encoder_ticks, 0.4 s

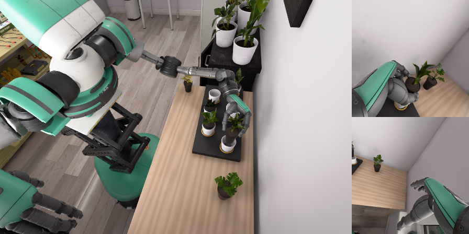R joints 78 109 -26 121 -72 85 -147, 372 -380 363, 2 14 -99, 99 -15 0, 96, tips 15 -12 123, 21 106 124, 4 106 125, -13 107 122, -28 104 102. L joints 54 26 -27 83 74 -56 33, 655 52 151, -7 -85 -53, -100 9 -1, 28, tips 15 -17 125, 14 -75 126, 7 -45 64, -10 -41 58, -22 -40 53. Torso joints 187. Camera 645 -356 723, -30 54 -79, 91 40 -7
2932,3287,1758,3425,1225,3012,379,96,15,-12,123,21,106,124,4,106,125,-13,107,122,-28,104,102,2664,2339,1741,2988,2895,1416,2428,28,15,-17,125,14,-75,126,7,-45,64,-10,-41,58,-22,-40,53,187

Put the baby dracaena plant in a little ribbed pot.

2932,3287,1758,3425,1225,3012,379,96,15,-12,123,21,106,124,4,106,125,-13,107,122,-28,104,102,2642,2338,1741,2983,2898,1432,2406,13,16,-24,124,16,-67,125,7,-45,64,-10,-41,58,-21,-40,52,187
